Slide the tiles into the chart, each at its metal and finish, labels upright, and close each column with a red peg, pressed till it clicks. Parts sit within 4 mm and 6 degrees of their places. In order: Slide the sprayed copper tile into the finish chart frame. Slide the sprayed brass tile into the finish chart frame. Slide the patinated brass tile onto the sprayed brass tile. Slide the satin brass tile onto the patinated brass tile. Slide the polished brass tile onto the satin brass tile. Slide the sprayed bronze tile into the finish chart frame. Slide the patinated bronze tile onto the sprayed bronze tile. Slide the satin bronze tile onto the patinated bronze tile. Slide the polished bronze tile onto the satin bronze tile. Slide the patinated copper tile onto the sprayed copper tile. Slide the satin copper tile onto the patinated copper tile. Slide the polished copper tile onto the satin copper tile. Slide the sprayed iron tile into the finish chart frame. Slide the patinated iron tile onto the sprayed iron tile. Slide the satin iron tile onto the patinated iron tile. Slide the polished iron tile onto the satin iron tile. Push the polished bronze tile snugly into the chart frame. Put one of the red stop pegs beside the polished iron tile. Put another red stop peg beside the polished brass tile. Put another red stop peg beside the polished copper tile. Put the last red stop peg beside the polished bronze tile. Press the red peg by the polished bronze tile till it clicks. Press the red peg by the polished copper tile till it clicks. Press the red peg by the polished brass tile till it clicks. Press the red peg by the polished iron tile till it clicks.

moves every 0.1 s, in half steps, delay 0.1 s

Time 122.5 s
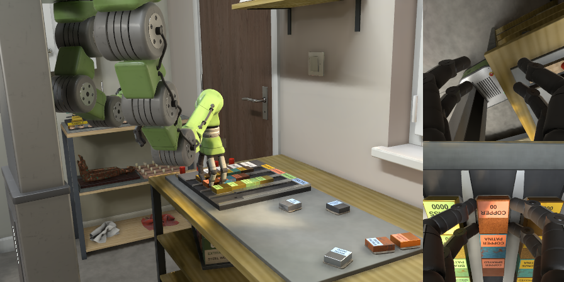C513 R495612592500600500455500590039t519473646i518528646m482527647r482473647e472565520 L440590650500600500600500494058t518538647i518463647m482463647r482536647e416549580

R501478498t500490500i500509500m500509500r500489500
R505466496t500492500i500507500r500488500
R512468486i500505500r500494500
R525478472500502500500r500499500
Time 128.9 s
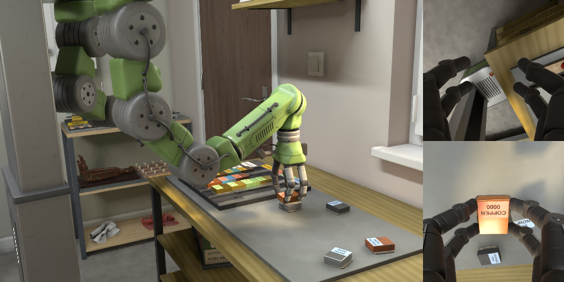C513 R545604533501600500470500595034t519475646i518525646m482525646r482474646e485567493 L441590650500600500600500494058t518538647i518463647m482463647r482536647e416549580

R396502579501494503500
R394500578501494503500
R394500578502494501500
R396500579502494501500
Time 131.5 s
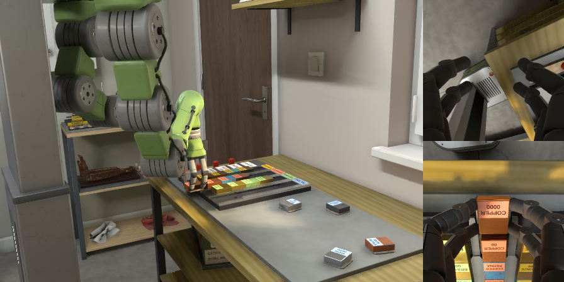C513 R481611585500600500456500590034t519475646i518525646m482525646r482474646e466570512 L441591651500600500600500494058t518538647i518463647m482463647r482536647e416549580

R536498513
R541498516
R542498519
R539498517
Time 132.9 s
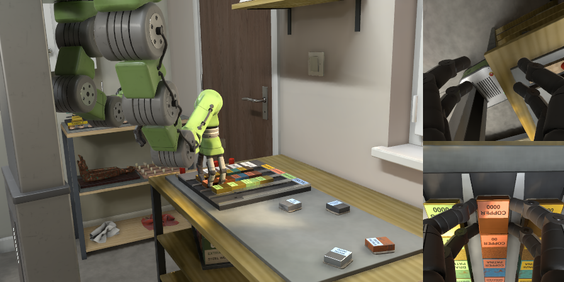C513 R495612591500600500456500590036t519474646i518526646m482526646r482474647e472565519 L441591650500600500600500494058t518538647i518463647m482463647r482536647e416549580

Rt500498500i500501500m500501500r500499500
R501496498t500498500i500502500m500502500r500498500
R501492498t500494500i500505500m500506500r500494500
R501478498t500491500i500509500m500510500r500489500
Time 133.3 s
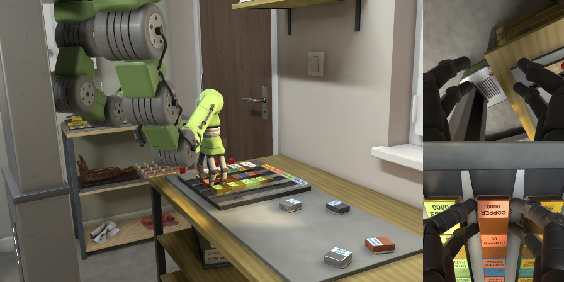C513 R495612591500600500456500590041t519472646i518528646m482528647r482472647e472565520 L441591651500600500600500494058t518538647i518463647m482463647r482536647e416549580

R502466497m500508500r500488500
R513468489500506500500r500494500
R531478478500516500500r500499500
R555490462500528500500
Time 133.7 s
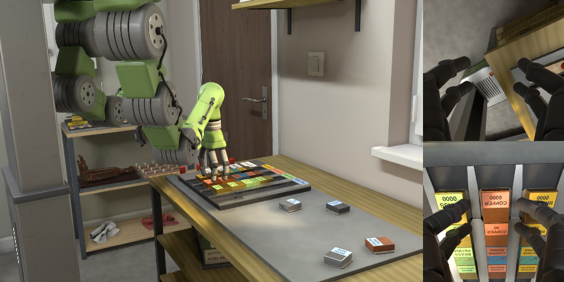C513 R499606590500600500461500592057t519463646i518537646m482537647r482462647e474564520 L441591651500600500600500494058t518538647i518463647m482463647r482536647e416549580

R577496449500540500500
R596500439500548500500r500501500
R605500430498554499500
R608500430498556499500
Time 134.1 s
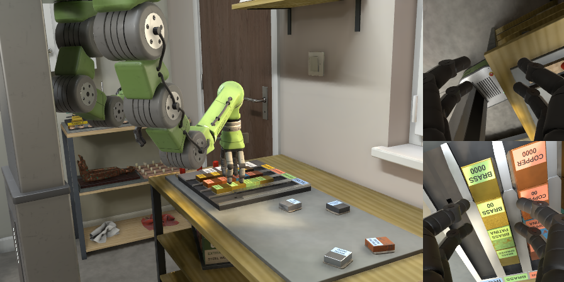C513 R517605578500600500493500600057t519463646i518537646m482537647r482463647e480565514 L441591650500600500600500494058t518538647i518463647m482463647r482536647e416549580

R610498431500556500500
R610498431500554500500
R608498430498554499500
R608498430499556497500
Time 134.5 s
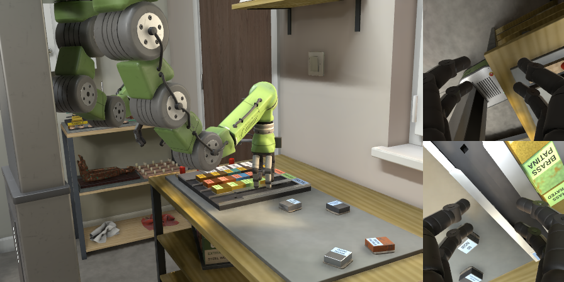C513 R538605566499600500528500596057t519463646i518537646m482537647r482463647e488565511 L441591651500600500600500494058t518538647i518463647m482463647r482536647e416549580

R608498430499556497500
R610498431499554497500
R607498431500554500500
R603498434500554500500
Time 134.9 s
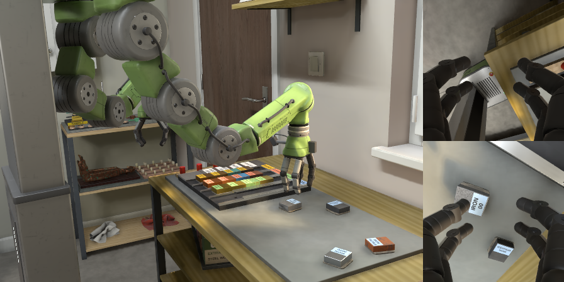C513 R561605551500600500563500577057t519463646i518537646m482537647r482463647e499561507 L441590650500600500600500494058t518538647i518463647m482463647r482536647e416549580

R597498437499550497500
R579502448499540497500
R557508463501528498500
R531514478501516498500
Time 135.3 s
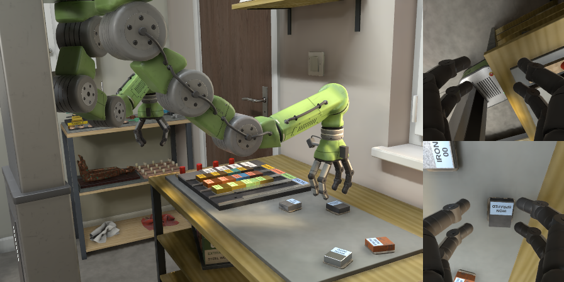C513 R580606540499600500585501552058t519463646i518537646m482537647r482463647e511554505 L441590650500600500600500494058t518538647i518463647m482463647r482536647e416549580

R510516490
R502510497499502497500
hold
hold
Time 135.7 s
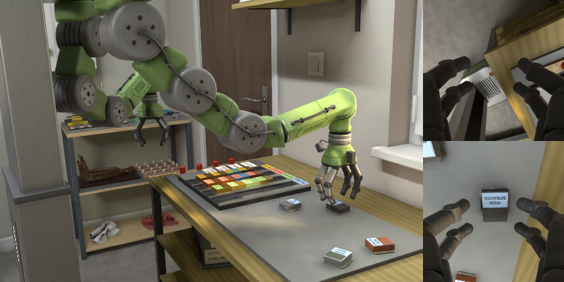C513 R583609538500600500588500548058t519463646i518537646m482537647r482463647e514553504 L441590650500600500600500494058t518538647i518463647m482463647r482536647e416549580

hold
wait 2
R497508501t500505500i500495500m500495500r500505500
R499518502
R501526503t500505500i500495500m500495500r500505500
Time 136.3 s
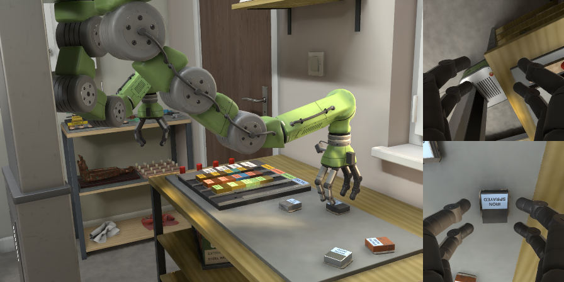C513 R582610538500600499588500548053t519466646i518535646m482535647r482465647e513553504 L441590650500600500600500494058t518538647i518463647m482463647r482536647e416549580

R502528501t500505500i500495500m500495500r500505500
R498522499t500505500i500495500m500495500r500505500
R497510496t500505500i500495500m500495500r500505500
Rt500505500i500495500m500495500r500505500
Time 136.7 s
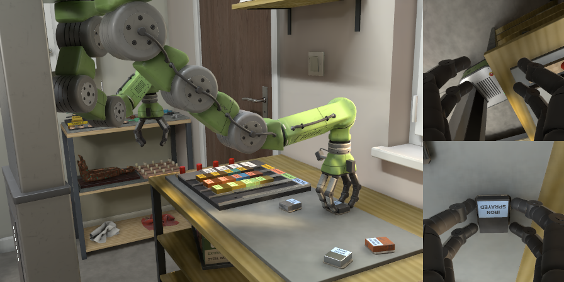C513 R583615538500600499588500548040t519472646i518528646m482528647r482471647e514553504 L441590650500600500600500494058t518538647i518463647m482463647r482536647e416549580

R498500499t500505500i500495500m500495500r500505500
R498500499t500499500i500501500m500499500r500505500
R498498499t500506499i500491498m500491498r500509498
R498488499t500513496i500481494m500482494r500518494
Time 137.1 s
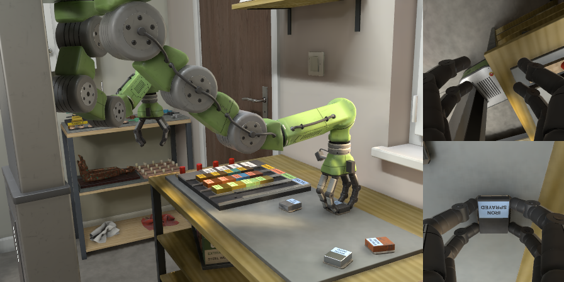C513 R583615538500600500588500548038t519473647i518528647m482527647r482473647e514553504 L441590650500600500600500494058t518538647i518463647m482463647r482536647e416549580

R498476499t500518493i500473490m500473490r500525490
R497456498t500517494i500475491
R492446498500498500500m500475491
R478452502500490500500
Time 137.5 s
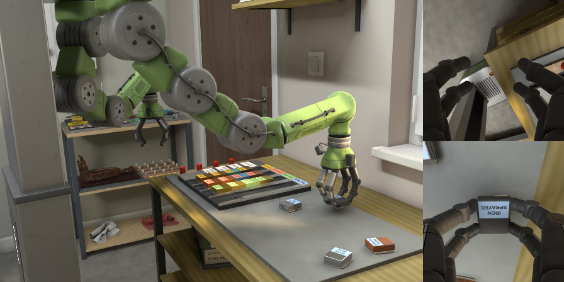C513 R582608538501600500588500548034t519476646i518526646m482526646r482475646e513553504 L441590650500600500600500494058t518538647i518463647m482463647r482536647e416549580

R455470507500478500500
R424486513499464502500
R399494517499452502500
R382500519499444502500
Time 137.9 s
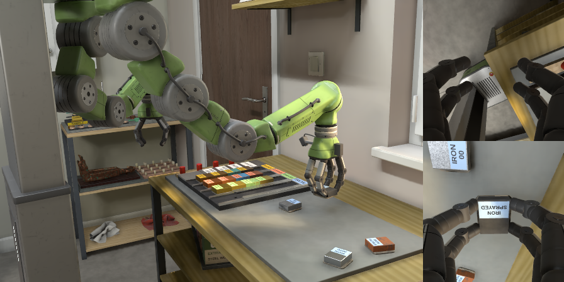C513 R569604541501600500574500567034t519476646i518526646m482526646r482475646e504560503 L441590650500600500600500494058t518538647i518463647m482463647r482536647e416549580

R372500520499440502500
R369500521499438502500
R371500522501436503500
R371502522501436503500
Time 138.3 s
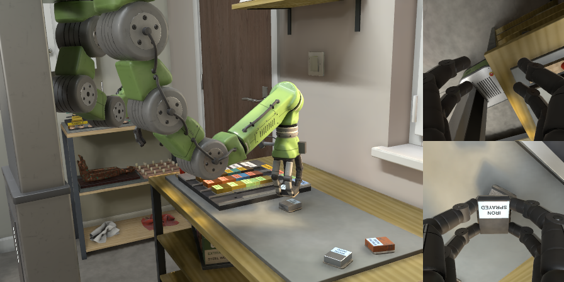C513 R542604546501600500538499592034t519476646i518526646m482526646r482475646e486568499 L440590650500600500600500494058t518538647i518463647m482463647r482536647e416549580

R371502522499438502500
R370502519499438502500
R372500520499438502500
R375500519499438502500
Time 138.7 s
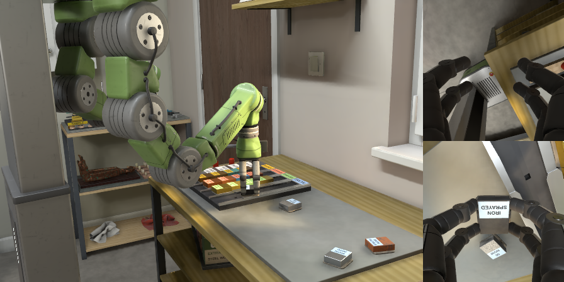C513 R519604550501600500500500600034t519476646i518526646m482526646r482475646e475570495 L441591650500600500600500494058t518538647i518463647m482463647r482536647e416549580

R382502519499442502500
R404508515501452503500
R430512511501466503500
R460520505499480502500
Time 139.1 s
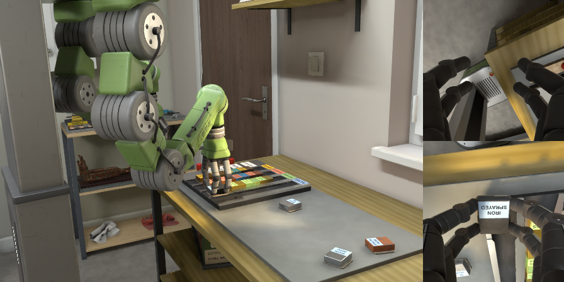C513 R497604554501600500463500593034t519476646i518526646m482526646r482475646e465570489 L440590650500600500600500494058t518538647i518463647m482463647r482536647e416549580

R481522501
R495516497
hold
R499500497502500501500
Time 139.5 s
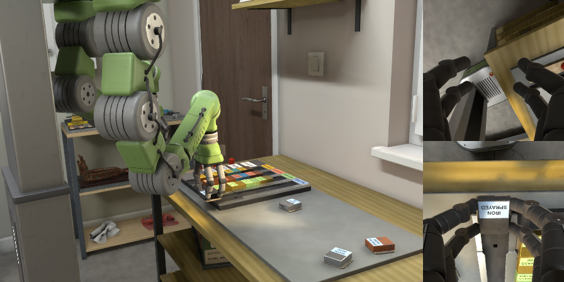C513 R494608554500600500458501591034t519476646i518526646m482526646r482475646e464572488 L441591651500600500600500494058t518538647i518463647m482463647r482536647e416549580

hold
hold
R501506498500498500500
R501512498
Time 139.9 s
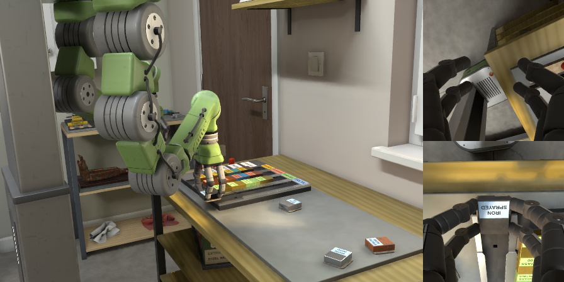C513 R494609554500600500457500591034t519476646i518526646m482526646r482475646e464572488 L441590650500600500600500494058t518538647i518463647m482463647r482536647e416549580

R504514500
R511512504
R528508511
R542504519
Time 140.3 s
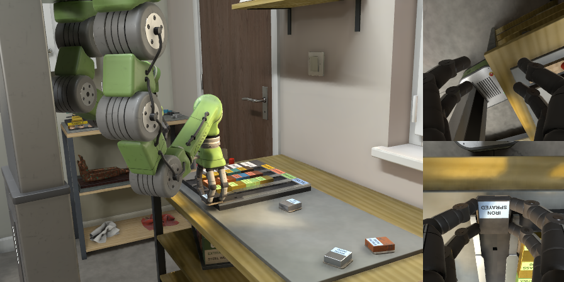C513 R495611555500600500457500590034t519476646i518526646m482526646r482475646e464573489 L441590650500600500600500494058t518538647i518463647m482463647r482536647e416549580

R552500522
R552498522
R541498516
R526498510
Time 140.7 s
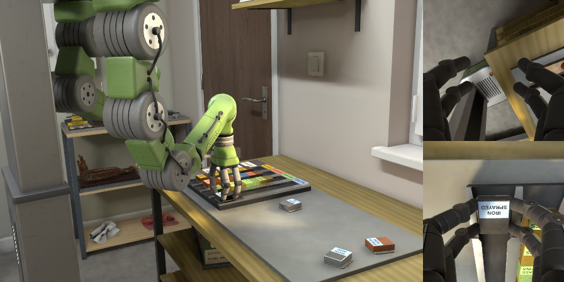C513 R506612560500600500457500590034t519476646i518526646m482526646r482475646e469572495 L441591651500600500600500494058t518538647i518463647m482463647r482536647e416549580

R512498502
R503498499
hold
hold
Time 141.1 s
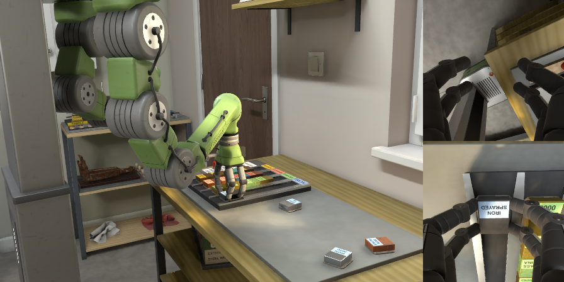C513 R508612561500600500457500590034t519476646i518526646m482526646r482475646e471571498 L441590650500600500600500494058t518538647i518463647m482463647r482536647e416549580

R503500499t500512496i500481494m500481494r500518495
R506500501t500504499i500493499m500493499r500506499
Rt500499500i500501500m500501500r500499500
R501498498t500499500r500499500
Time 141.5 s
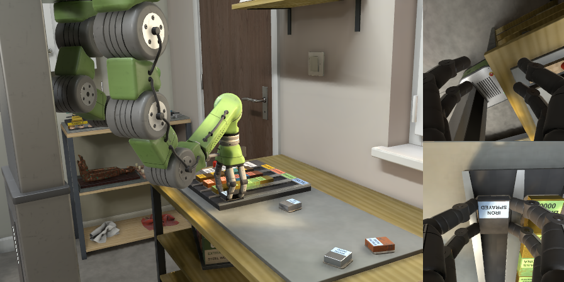C513 R509612562500600500457500590037t519474646i518527647m482526647r482474647e471571498 L441591650500600500600500494058t518538647i518463647m482463647r482536647e416549580

R499496497t500499500i500502500m500502500r500499500
R501492498t500498500i500502500m500502500r500498500
R501478498t500494500i500505500m500505500r500494500
R503466495t500490500i500509500m500509500r500489500
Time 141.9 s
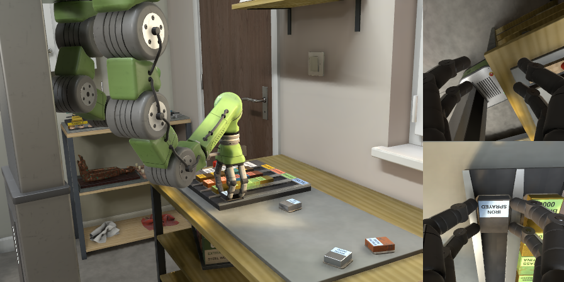C513 R509611562500600500457500590041t519472646i518529647m482529647r482472647e472571498 L441591650500600500600500494058t518538647i518463647m482463647r482536647e416549580

R511470485t500492500i500507500r500491500
R525480472500502500500m500505500r500495500
R546490450500506500500
R564496430500508500500
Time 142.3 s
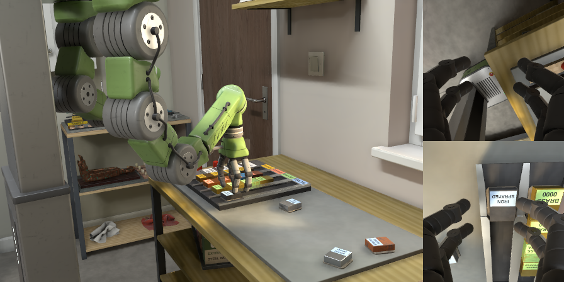C513 R515605556500600500459500591057t519464646i518536646m482537647r482463647e473569497 L440591651500600500600500494058t518538647i518463647m482463647r482536647e416549580

R579500416500510500500
R586500411498510499500
R589500406498510499500
R589498406498510499500
